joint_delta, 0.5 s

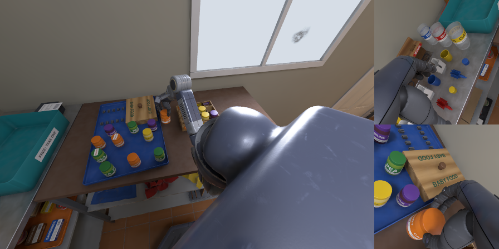R joints 51 37 -15 95 26 -95 -18, 484 -450 171, 0 0 -100, 99 -13 0, 41, tips 15 18 124, 24 74 125, 6 74 125, -10 42 56, -22 41 51. L joints 78 82 -52 112 74 -98 32, 429 355 346, 0 0 -100, -99 -15 0, 96, tips 15 12 123, 21 -106 124, 4 -106 125, -13 -107 122, -28 -104 102. Torso joints 621. Base. Head -56 47. Camera 78 -66 662, 38 -56 -73, -83 -56 0

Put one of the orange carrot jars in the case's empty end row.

R621530545434549489383485t501518497i499492499m500490498r500500500l501499501 L500499499500499501500500 B500500500
